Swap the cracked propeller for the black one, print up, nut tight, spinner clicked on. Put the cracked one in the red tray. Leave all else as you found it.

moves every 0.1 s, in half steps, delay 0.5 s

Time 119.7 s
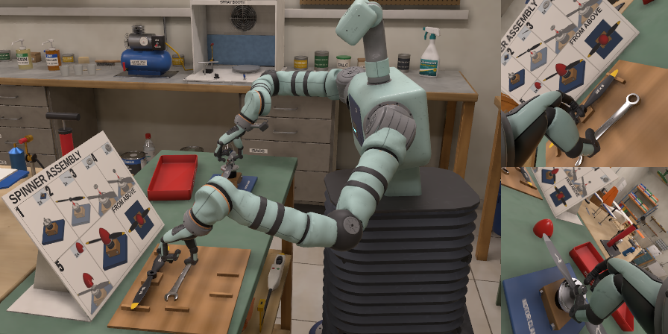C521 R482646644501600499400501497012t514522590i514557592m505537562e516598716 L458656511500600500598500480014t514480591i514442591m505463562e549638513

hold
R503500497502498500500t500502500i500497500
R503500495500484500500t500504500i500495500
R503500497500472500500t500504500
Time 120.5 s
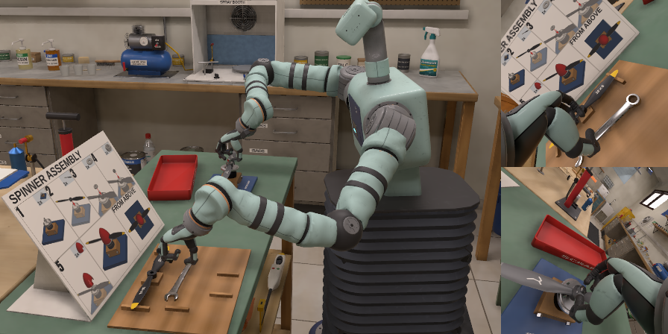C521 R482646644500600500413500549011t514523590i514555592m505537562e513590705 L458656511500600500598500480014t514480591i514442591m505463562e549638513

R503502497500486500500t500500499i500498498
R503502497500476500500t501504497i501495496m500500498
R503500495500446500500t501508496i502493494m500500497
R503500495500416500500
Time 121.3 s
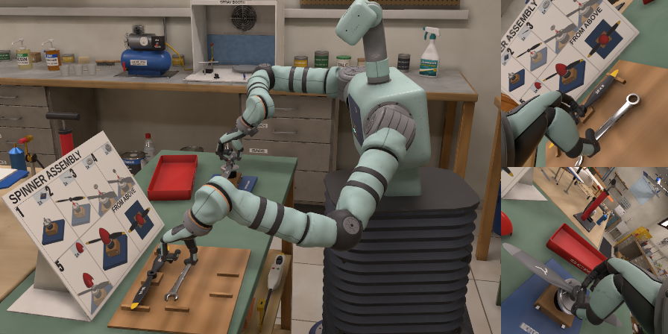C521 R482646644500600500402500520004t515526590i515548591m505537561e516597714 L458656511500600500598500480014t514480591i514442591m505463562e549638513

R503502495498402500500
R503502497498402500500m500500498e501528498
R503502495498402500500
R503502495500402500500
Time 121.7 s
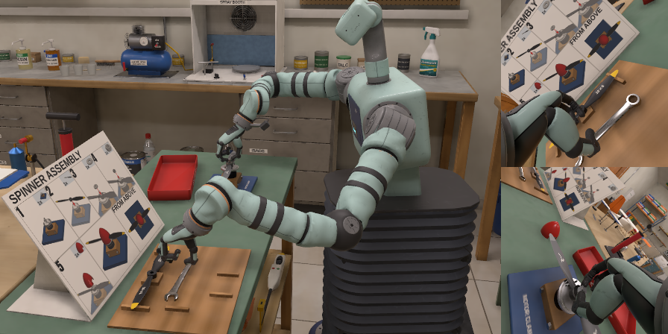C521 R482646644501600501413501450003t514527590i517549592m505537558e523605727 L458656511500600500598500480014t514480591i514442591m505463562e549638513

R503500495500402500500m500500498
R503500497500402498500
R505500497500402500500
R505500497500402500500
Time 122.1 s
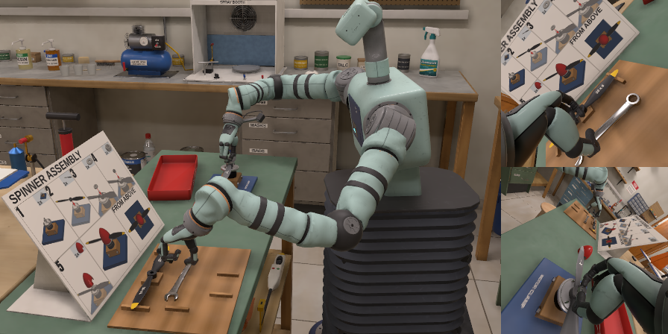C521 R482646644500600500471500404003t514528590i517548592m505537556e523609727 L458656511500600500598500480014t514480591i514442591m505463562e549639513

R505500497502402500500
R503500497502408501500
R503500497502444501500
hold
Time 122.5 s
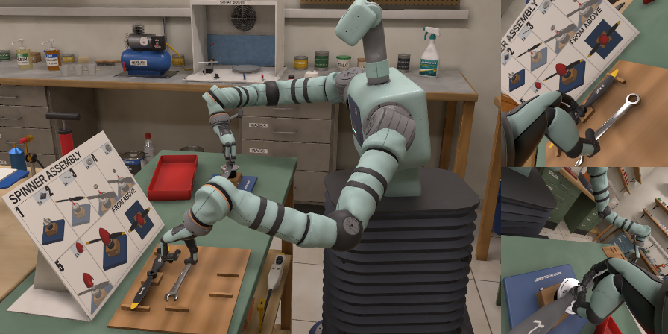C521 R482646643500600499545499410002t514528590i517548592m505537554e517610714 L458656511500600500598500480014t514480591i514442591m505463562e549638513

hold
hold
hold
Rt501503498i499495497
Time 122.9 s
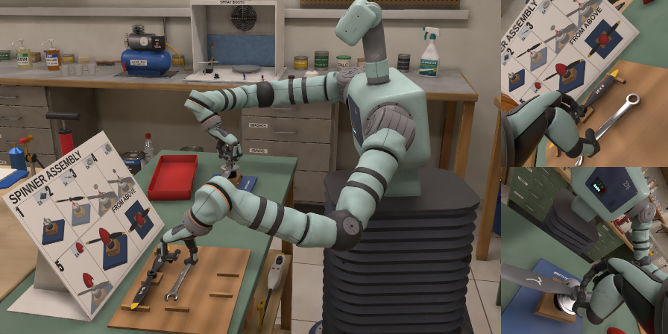C521 R482646643500600499591499459002t514528590i517548592m505537553e512606700 L458656511500600500598500480014t514480591i514442591m505463562e549638513

R501500498500504500500t500501500i500499500
R501500498500510500500t500499500i500501500
R501500498500522500500t500498500i501501500
R501502498502554500500t500497500i501502500
R502502500500586500500t500497500i501503500e526534566
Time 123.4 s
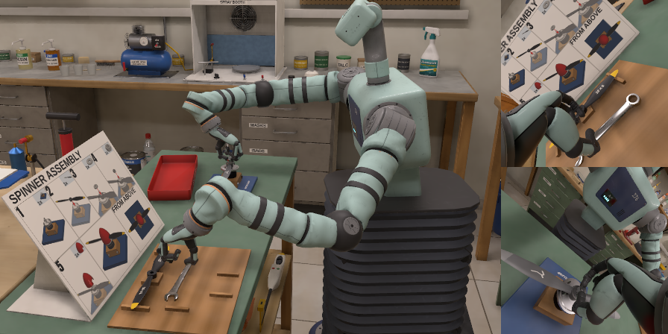C521 R482646643500600499592500462002t514528590i517548592m505537553e511606699 L458656511500600500598500480014t514480591i514442591m505463562e549638513

R502502501500602500500t499494501i499509499m500500503
R502502501500604500500t500496500i498507499m500500505
R500502500498604500500t500499500i498504499m500499506
R500500498498606500500i498500499m500500505
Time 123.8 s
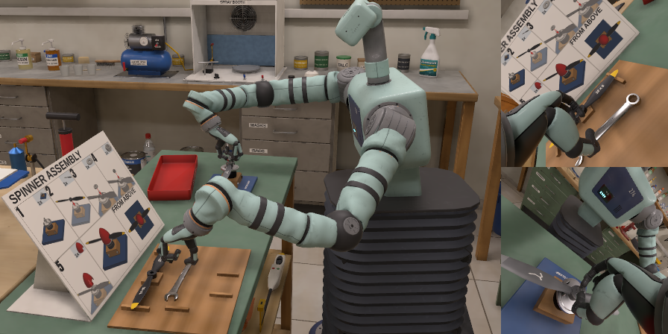C521 R482646643500600500586500448005t514526590i517550593m505537553e513608704 L458656511500600500598500480014t514480591i514442591m505463562e549638513

R502500500498606500500m500500504
R504500501498604500500
R504500499499604502500e508484519
R503500497499604502500m500500501
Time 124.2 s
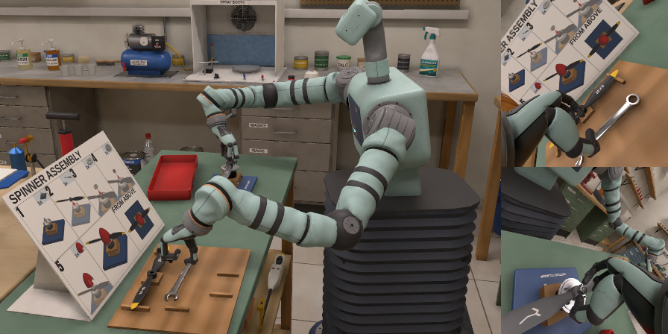C521 R482646644500600501526501404014t514521590i516557592m505537557e520612721 L458656511500600500598500480014t514480591i514442591m505463562e549638513

R503500497500604500500
R506500499500604500500
R506500499500604502500
R503500497502604501500
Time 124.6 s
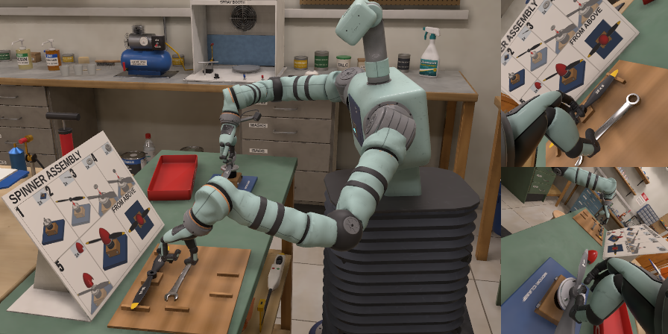C521 R482646644500600501448501414013t514522590i515557591m505536562e524607729 L458656511500600500598500480014t514480591i514442591m505463562e549638513

R503500497504604499500
R503498497504598499500
R504498499504560501500
R504498499502520501500
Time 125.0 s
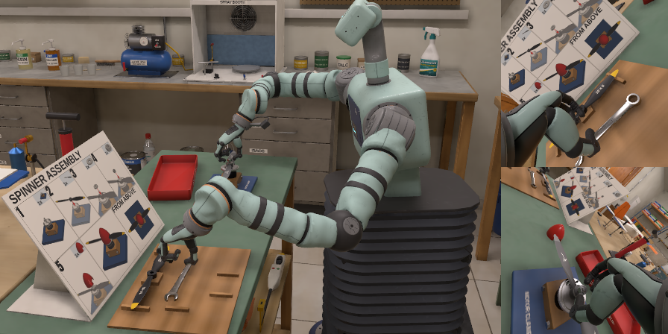C521 R482646644501600499403501478012t514522590i515557591m505536562e518601721 L458656511500600500598500480014t514480591i514442591m505463562e549639513

hold
R504500499502500500500
hold
R503502495502496500500t500502500i500498500
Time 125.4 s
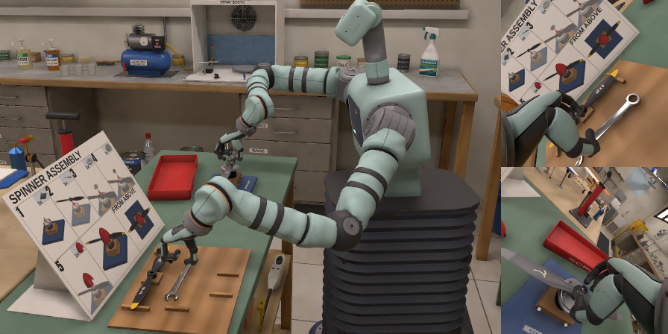C521 R482646644500600499412500548012t514522590i515557591m505536562e512589705 L458656511500600500598500480014t514480591i514442591m505463562e549639513

R503502495500476500500t500505500i500496500
R501500498500458500500i500496500
R502500500500468500500i500496500
R502502500500486500500i500496500
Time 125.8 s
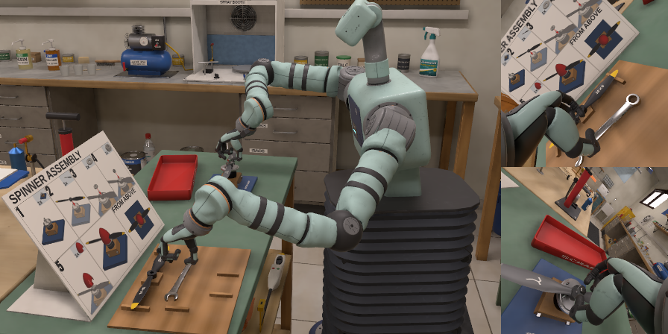C521 R482646645500600500414500552012t514522590i515557591m505536562e512588704 L458656511500600500598500480014t514480591i514442591m505463562e549639513

R503502497500492500500t500497500i500496500
R503500497500490500500i500496500
R501500498500486500500t500497500
R503502497500476500500t500503499i500498499
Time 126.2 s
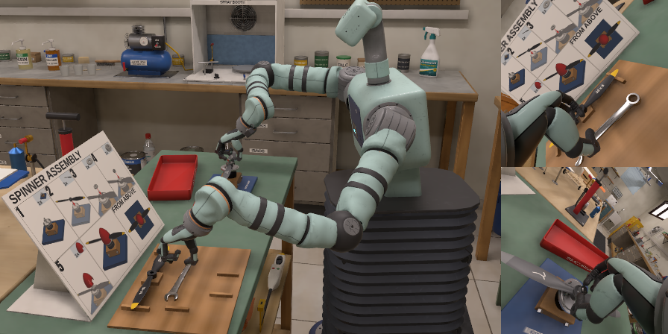C521 R482646644500600500406500534007t514526590i515553591m505536562e513594709 L458656511500600500598500480014t514480591i514442591m505463562e549639513

R503502495500446500500t501506498i501496497m500500498
R503500495500418500500t501508497i501494496m500500497
R503500497498408500500
R503500497498406500500t501506498i501493497m500500497
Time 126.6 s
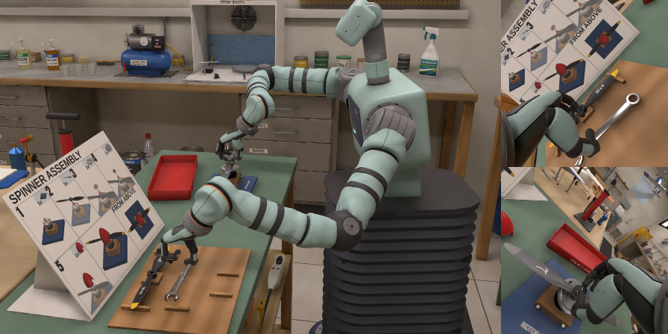C521 R482646644500600500403500525007t514524590i515549592m505536562e514595712 L458656511500600500598500480014t514480591i514442591m505463562e549639513

R503500497499404502500m500500497
R501500496498404500500
R501502496500404500500m500500497e512524509
R503502495498406500500
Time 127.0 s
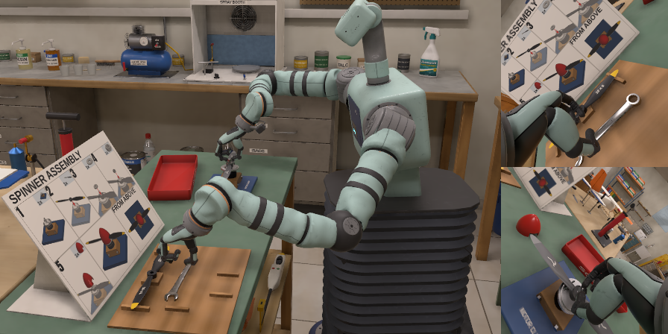C521 R482646644501600501402501479003t515527589i515549591m506537560e520604723 L458656511500600500598500480014t514480591i514442591m505463562e549639513

R503502495498406500500
R503502495500404500500t500506497m500500498
R503502495500404500500
R503502497500404500500
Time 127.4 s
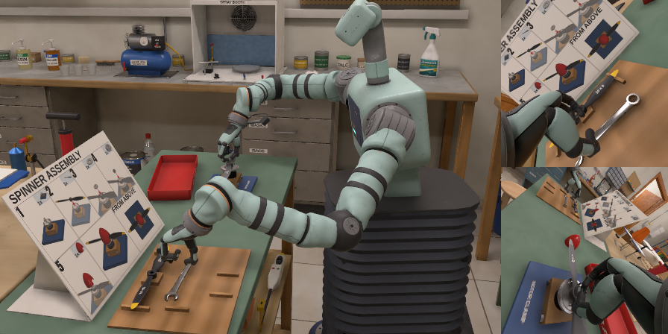C521 R482646644500600501442501419003t515527590i515549591m506537557e524608729 L458656511500600500598501480014t514480591i514442591m505463562e549638513

R503502497502404500500m500501499
R503502497502404500500
R505500497502404500500
R505500497502410500500
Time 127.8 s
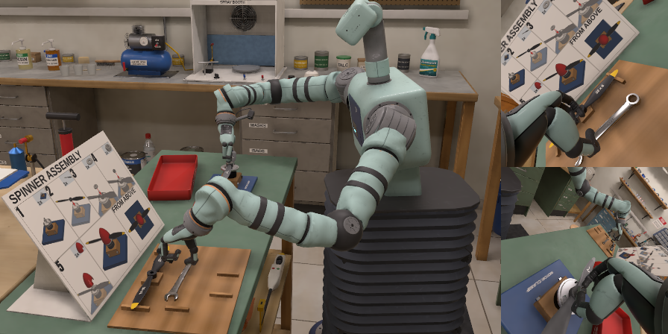C521 R482646643499600500511500401003t515527590i515549591m506537554e520611721 L458656511500600500598500480014t514480591i514442591m505463562e549638513

R503502497502444500500
hold
hold
hold
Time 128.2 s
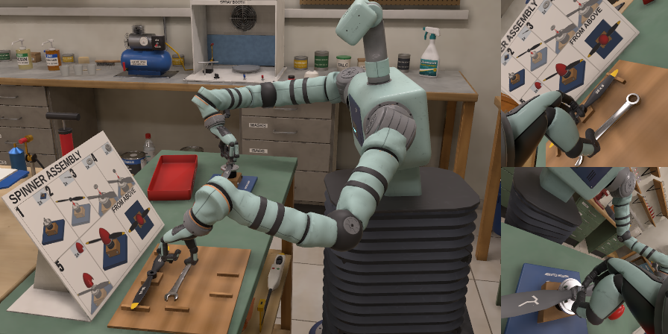C521 R482646643500600499575499434004t515527589i515549592m506538553e513608705 L458656511500600500598500480014t514480591i514442591m505463562e549638513

hold
hold
R501500498e499512494
Re501514494
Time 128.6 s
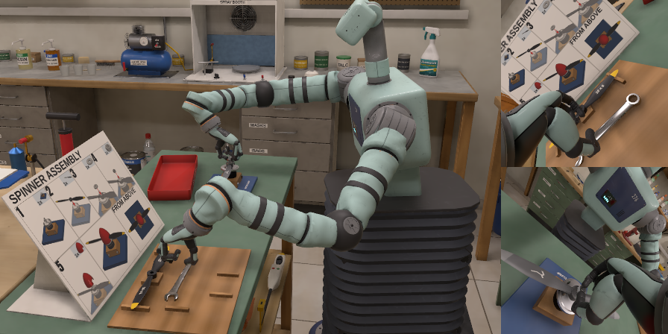C521 R482646643501600499593499462004t515527589i515549591m506538553e511606699 L458656511500600500598500480014t514480591i514442591m505463562e549638513

R501498498
R501496498500500502500e501508494
R502494500e501516494
R500494500500502500500e503516493
R501492498500508500500e501508498
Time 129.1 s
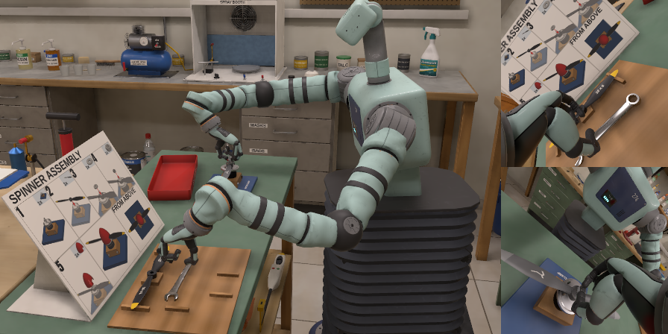C521 R482646643500600499593499462004t515527589i515549591m506538553e511607699 L458656511500600500598500480014t514480591i514442591m505463562e549639513

R503490497502514500500e501502504
R502490500502522500500t501505499i502492496
R502490500500530500500t501504500i501496499
R504488499500534500500t499498503i499502503m500499509
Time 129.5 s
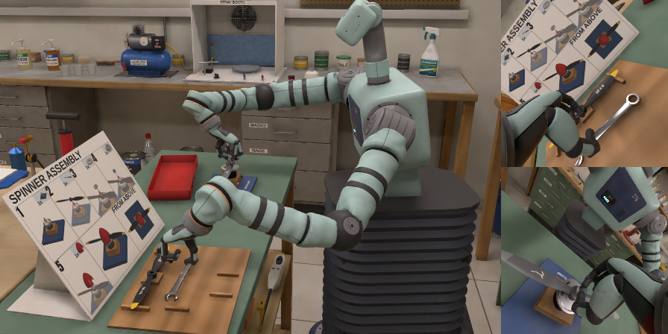C521 R482645643500600499592500462003t515527589i515549592m506538553e512610698 L458656511500600500598500480014t514480591i514442591m505463562e549638513

R503490497500534500500t499501502i499500502
R503492497500530500500t499502502
R503494497500524500500t500504501
Rt500504500
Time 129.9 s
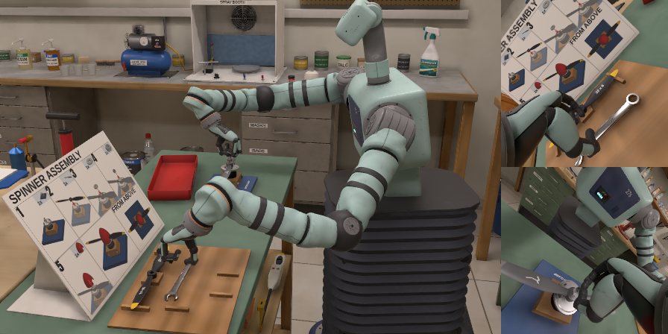C521 R482643643500600500586500450000t515533588i517543589m506538553e513611701 L458656511500600500598500480014t514480591i514442591m505463562e549638513

Rt501502498i501497498
Rt501505497i501494497m500500498
R504502499500500500500t502507495i502492495m500500497
Rt501507496
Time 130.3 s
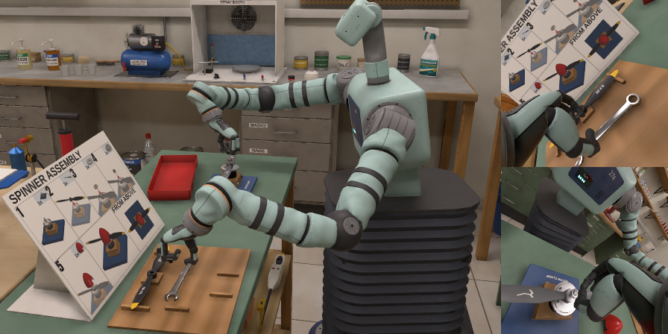C521 R482640643500600500572500430000t514533590i516544592m506536562e514612706 L458656511500600500598500480014t514480591i514442591m505463562e549638513

R501500498500508500500m500500498
R501502498500540500500t501502498i501498498m499500500
R500502500500574500500t500494500i499507500m500500502
R500500502500588500500t500488501i498514501m500499503
R500500502498592500500i498513501m500500502e534524556
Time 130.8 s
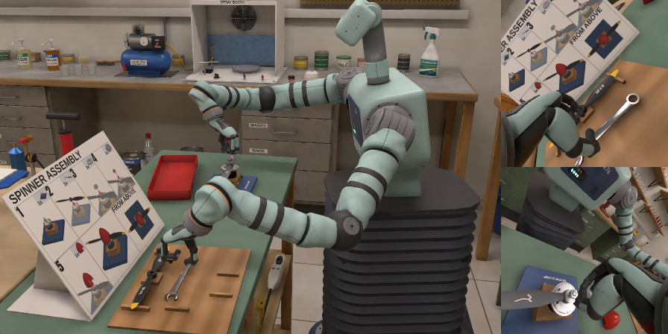C521 R482640643500600500570500428000t515534590i516542591m506537560e514613707 L458656511500600500598500480014t514480591i514442591m505463562e549638513

R502502500498594500500m500500502
R502500500500592500500t500497500
R502502500500592502500e520496534
R502504500499592502500
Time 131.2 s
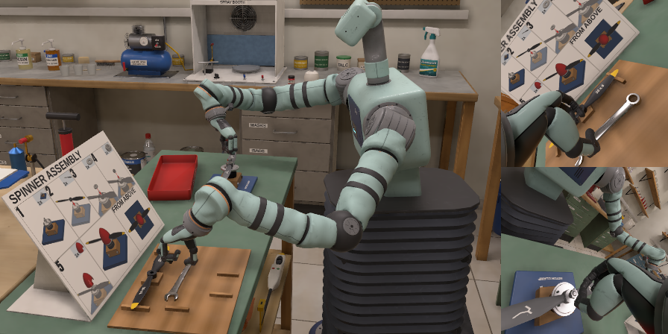C521 R482640643500600501537501407000t515532590i516546591m505536560e519616716 L458656511500600500598500480014t514480591i514442591m505463562e549638513

R504508499498590500500
R506510499500590500500e492488494
R503512497500592500500e482488477
R503512497500594500500e475482465
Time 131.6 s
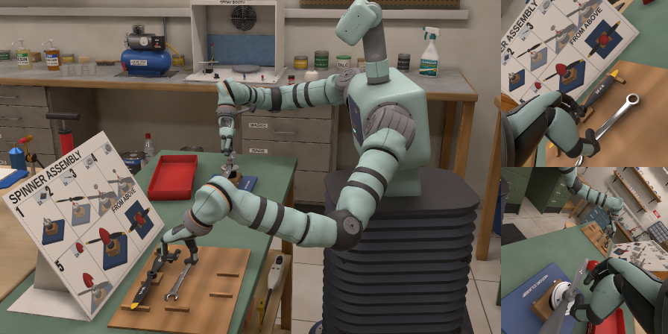C521 R481640644500600501468501405011t515523591i514557592m505536562e524616726 L458656511500600500598500480014t514480591i514442591m505463562e549638513

R505514497500592500500e469474454
R505514497502592500500
R503512497502592500500
R503508497502586500500
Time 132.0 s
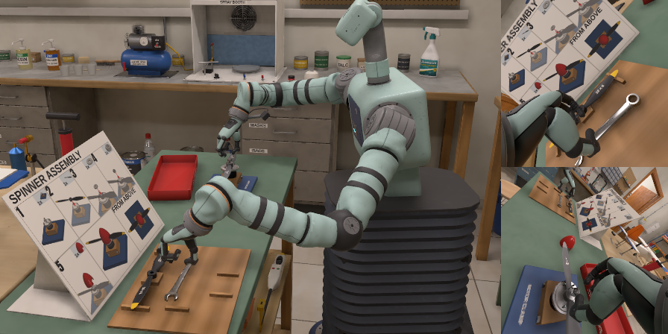C521 R482642644500600500414500449012t515522591i514557592m506536562e522613724 L458656511500600500598500480014t514480591i514442591m505463562e549638513

R504504499502554500500
R504502499502518500500
hold
R503502497
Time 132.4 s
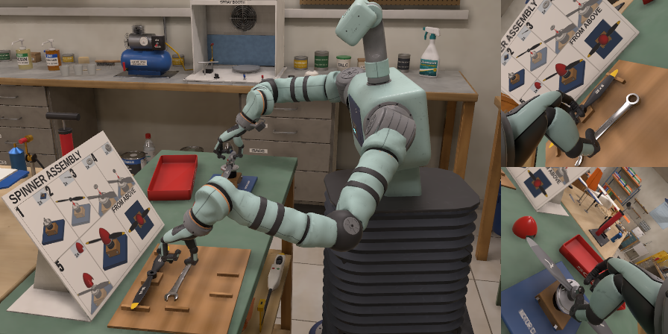C521 R482645644500600499401500517012t515522591i514557592m506536562e515603712 L458656511500600500598500480014t514480591i514442591m505463562e549638513

hold
hold
Rt500503500i500497500
R504500499500496500500t500505500i500495500
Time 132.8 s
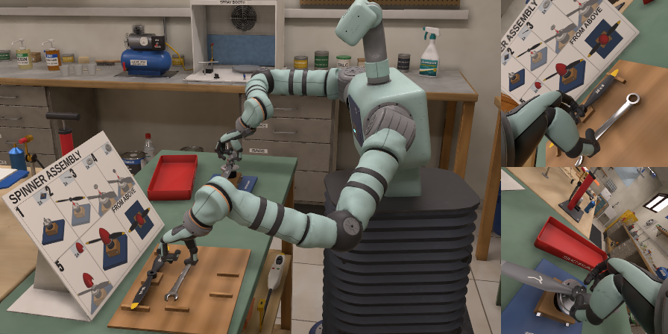C521 R482646645500600500412500548012t515522591i514557592m506536562e512597706 L458656511500600500598500480014t514480591i514442591m505463562e549638513

R504500499500494500500i501495500
R503500497500490500500i501495500
R501500498500484500500t500497500i501495500
R501500498500476500500i501495500
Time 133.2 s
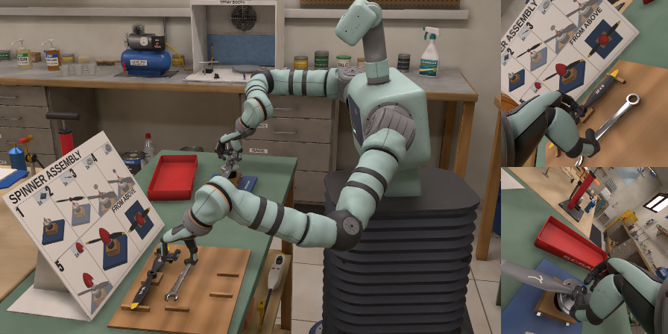C521 R482646644500600500412500548011t515522591i514557592m506536562e512597706 L458656511500600500598500480014t514480591i514442591m505463562e549638513

R503502495500448500500i500495500
R503502497500420500500t500502499i500498499
R503500497500408500500t500506498i500495497m500500498
R503500497500404502500t501509497i502493495m500500497
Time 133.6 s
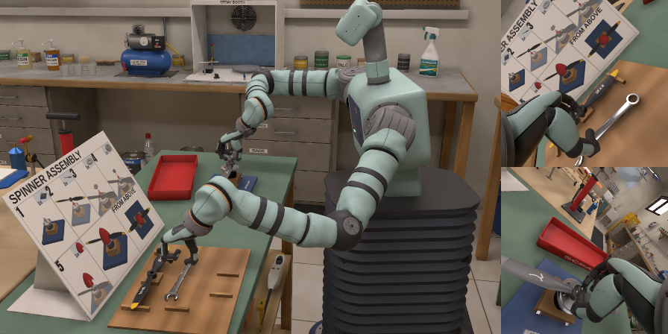C521 R482646644500600500409500542005t515526591i515551592m506536562e513599708 L458656511500600500598500480014t514480591i514442591m505463562e549638513

R503500495499404502500i502492495
R503500495498404500500t501508497i502491495m500500497e534534539
R503500495498404500500m500500497
R503500495498404500500
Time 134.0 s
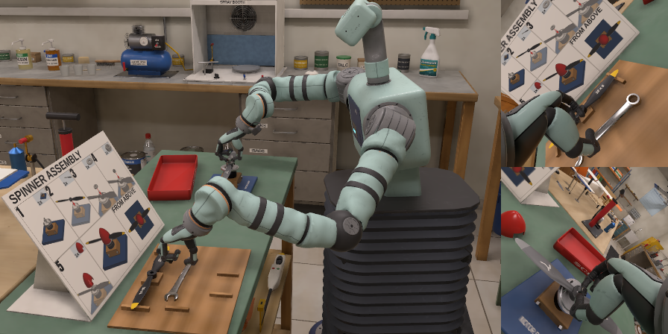C521 R482646645501600500400501497005t515524590i515548592m506536562e519611719 L458656511500600500598500480014t514480591i514442591m505463562e549638513

R503500497498406500500m500500497
R503500495498406499500e487516472
R503500495500406498500
R503500497500404500500m500500498
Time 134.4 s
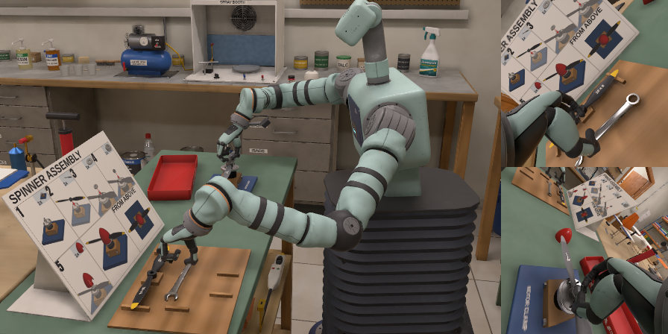C521 R482646644500600501428501431002t514527590i517548591m506536559e525617727 L458656511500600500598500480014t514480591i514442591m505463562e549639513

R503502497500404500500
R503500497500412500500
R503500497500446502500m500501499
hold
